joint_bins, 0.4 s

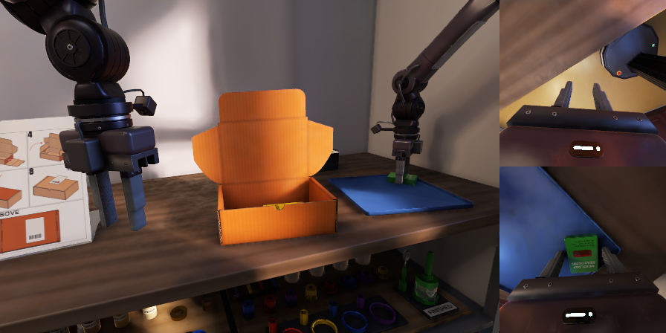R joints 50 54 -94 52 -47 3 69, 424 -489 21, -1 0 -100, 37 -93 -1, 73. L joints 31 69 -63 110 -67 -27 70, 337 308 141, 0 0 -100, -77 -64 0, 40. Torso joints 946. Base. Camera -44 323 293, 84 -48 -26, -50 -86 -5

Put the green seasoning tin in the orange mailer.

127 127 128 126 129 127 128 163 128 128 128 128 128 128 128 92 128 128 128 128
